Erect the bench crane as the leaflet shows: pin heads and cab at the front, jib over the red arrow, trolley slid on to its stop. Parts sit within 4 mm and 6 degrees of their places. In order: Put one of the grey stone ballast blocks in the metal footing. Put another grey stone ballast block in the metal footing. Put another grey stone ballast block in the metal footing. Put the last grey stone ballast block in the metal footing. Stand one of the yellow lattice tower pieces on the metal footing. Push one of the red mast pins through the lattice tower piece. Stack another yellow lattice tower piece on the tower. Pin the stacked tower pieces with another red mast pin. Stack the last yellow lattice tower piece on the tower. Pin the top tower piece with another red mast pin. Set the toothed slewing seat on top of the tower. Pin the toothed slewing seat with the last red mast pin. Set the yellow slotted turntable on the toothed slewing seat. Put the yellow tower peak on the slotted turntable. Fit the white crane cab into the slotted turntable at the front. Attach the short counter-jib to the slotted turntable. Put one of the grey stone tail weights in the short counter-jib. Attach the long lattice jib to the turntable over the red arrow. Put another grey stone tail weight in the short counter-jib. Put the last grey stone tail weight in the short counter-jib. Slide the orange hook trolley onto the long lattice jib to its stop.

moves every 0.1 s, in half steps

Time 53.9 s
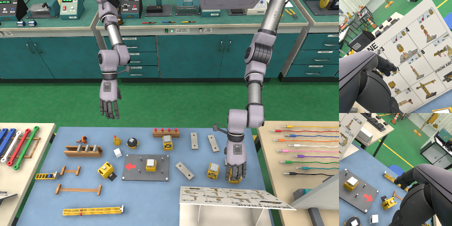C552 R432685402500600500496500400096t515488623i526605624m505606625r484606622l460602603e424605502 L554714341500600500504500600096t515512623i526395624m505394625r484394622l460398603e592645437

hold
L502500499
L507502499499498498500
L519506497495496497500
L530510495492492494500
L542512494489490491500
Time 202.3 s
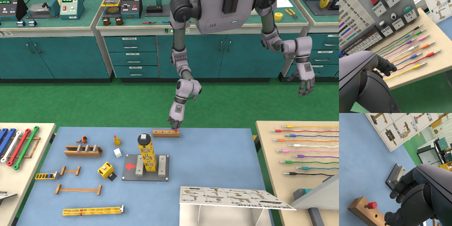C552 R498740415466594501496500400026t515526624i522567625m505567626r489540566l473538559e507708518 L665709450500600500477500597096t515512623i526395624m505394625r484394622l460398603e656698546

R500500498
R500504498
R507518498502500500500
R511534497
R513546497
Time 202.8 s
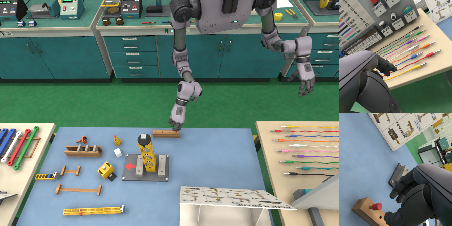C552 R499745415466594502496501400026t515526624i522567625m505567626r489540566l473538559e509708518 L665709450500600500477500597096t515512623i526395624m505394625r484394622l460398603e656698546

R509548498t500501500i500499500m500498499
R504542499t500504500i500496500m500494499
R502534500m500495500
R502520500t500504500i500496500m500496500
Rt500503500i500496500m500496500
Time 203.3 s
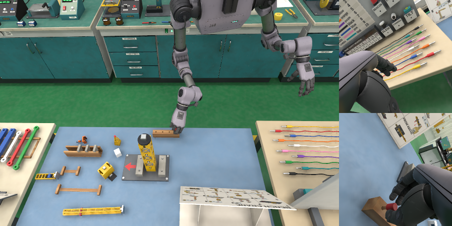C552 R500753414466594502496501400016t515530624i522563625m505561625r489540566l473538559e510708518 L665709450500600500477500597096t515512623i526395624m505394625r484394622l460398603e656698546

Rt500503500i500496500m500495500
Rt500503500i500495500
Rt500504500i500495500m500495500
Rt500504500i500495500m500495500
R500500500502500500500t500499500m500499500
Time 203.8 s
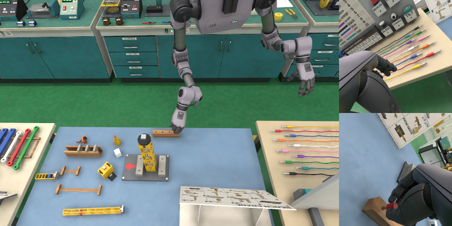C552 R500753414466594502496501400008t515533625i521557626m505556626r489540566l473538559e510708518 L665709450500600500477500597096t515512623i526395624m505394625r484394622l460398603e656698546

Rt500505499i500498499m500499499
R500500500t501511496i500497498m500497497r500500497l500500498
R500496500t501515495i500496498m500495497
R498480500i500495498r500500497l500500497
R498462500t501511497i499493498m500494498r500500497
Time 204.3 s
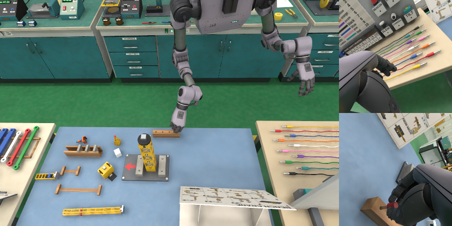C552 R500751414466594503496501400006t515535624i521557625m505556625r489540563l473538556e510708518 L665709450500600500477500597096t515512623i526395624m505394625r484394622l460398603e656698547

R498444500496502499500l500500498
R498434500493504496500r500500497l500500498
R494436500485508494500
R488448499475510492500t501512496m500494497r500501497l500501498
R480462497469514490500
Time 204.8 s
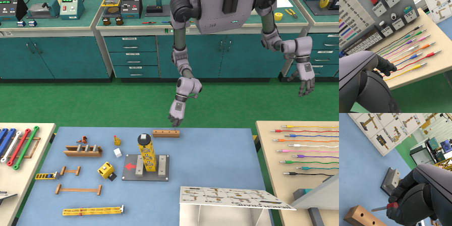C552 R499736414470595492490488401006t515534624i521556625m505555625r488541558l473538554e509707520 L665709450500600500477500597096t515512623i526395624m505394625r484394622l460398603e656698547

R475468494468516490500
R471470491466516489500r500501498l500501498
R470470488466514489500
R469470490468514490500
R469468490466514487500
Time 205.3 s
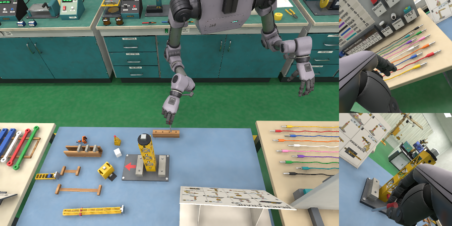C552 R491728411477592467474462411006t515535624i521556625m505555625r488542556l472539551e497705527 L665709450500600500477500597096t515512623i526395624m505394625r484394622l460398603e656698547

R471468491466514487500
R471468491466514487500
R472468489466514487500
R470470488466514487500
R471470491466512487500
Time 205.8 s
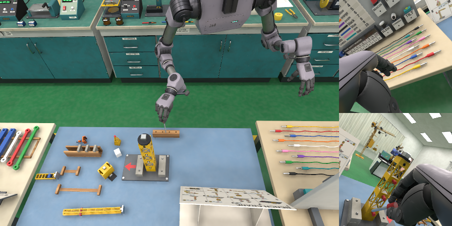C552 R484719407481580444459441430006t515535624i521556625m505555625r488542556l472539551e482700530 L665709450500600500477500597096t515512623i526395624m505394625r484394622l460398603e656698547

R471470491466512487500
R471470491466514487500
R472470489466514487500
R474472489466512489500
R471472491464512489500
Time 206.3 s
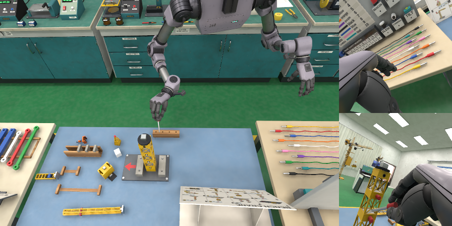C552 R477711404481562424446429455006t515535624i521556625m505555625r488542556l472539551e471696527 L665709450500600500477500597096t515512623i526395624m505394625r484394622l460398603e656698547

R471472491464510487500
R473472491466510487500
R471474491466512487500
R473476491464512487500
R477480486464510489500
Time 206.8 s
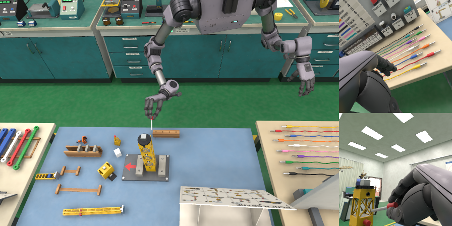C552 R470703401479538410435426484006t515535624i521556625m505555625r488542556l472539551e466694523 L665709450500600500477500597096t515512623i526395624m505394625r484394622l460398603e656698547

R480484480466510489500
R485490469469510490500
R489494462473508491500
R493496461483504494500
R496498466
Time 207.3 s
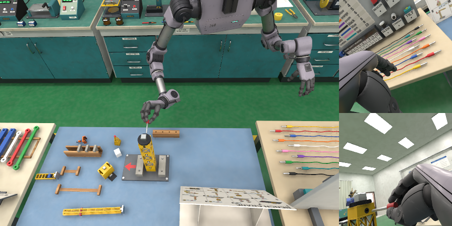C552 R466700393475519405430429504006t515535624i521556625m505555625r488542556l472539551e470699512 L665709450500600500477500597096t515512623i526395624m505394625r484394622l460398603e656699547

R499500481
hold
R500500500
hold
R500500498500502500500
